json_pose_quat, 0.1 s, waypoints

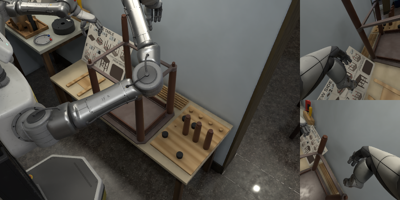R 724 -48 582, 3 1 -100, 80 60 3, 52, tips 13 16 133, 25 85 135, 6 85 136, -12 85 132. L 625 381 353, 0 -1 -100, -88 48 0, 65, tips 12 -10 134, 25 -91 135, 7 -91 135, -12 -92 131. Base. Camera 37 -851 1218, 43 52 -74, 76 -65 0
{"right": {"position": [0.724, -0.048, 0.582], "rotation": [0.014, 0.448, 0.894, 0.011], "gripper": 0.052, "thumb": [0.013, 0.016, 0.133], "index": [0.025, 0.085, 0.135], "middle": [0.006, 0.085, 0.136], "ring": [-0.012, 0.085, 0.132]}, "left": {"position": [0.625, 0.381, 0.353], "rotation": [0.001, 0.509, -0.861, 0.003], "gripper": 0.065, "thumb": [0.012, -0.010, 0.134], "index": [0.025, -0.091, 0.135], "middle": [0.007, -0.091, 0.135], "ring": [-0.012, -0.092, 0.131]}, "base": [0.000, 0.000, 0.000]}

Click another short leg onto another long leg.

{"right": {"position": [0.728, -0.145, 0.585], "rotation": [0.012, 0.444, 0.896, 0.007], "thumb": [0.013, 0.016, 0.134], "index": [0.025, 0.084, 0.135], "middle": [0.006, 0.084, 0.135]}, "left": {"position": [0.625, 0.381, 0.352], "rotation": [0.001, 0.506, -0.863, 0.003], "gripper": 0.066}}
